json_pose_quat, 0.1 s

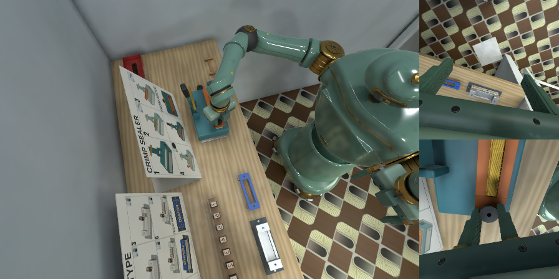R 620 -208 94, 0 0 -100, -98 -21 0, 26. L 381 239 278, 0 0 -100, 0 100 0, 110. Base. Camera 793 144 876, -13 -35 -93, -92 39 -2
{"right": {"position": [0.620, -0.208, 0.094], "rotation": [0.000, 0.778, -0.629, 0.001], "gripper": 0.026}, "left": {"position": [0.381, 0.239, 0.278], "rotation": [0.001, 0.001, -1.000, 0.001], "gripper": 0.110}, "base": [0.000, 0.000, 0.000]}

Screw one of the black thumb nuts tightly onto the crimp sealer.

{"right": {"position": [0.620, -0.207, 0.095], "rotation": [0.001, 0.606, -0.796, 0.002], "gripper": 0.000}, "left": {"position": [0.381, 0.239, 0.277]}}
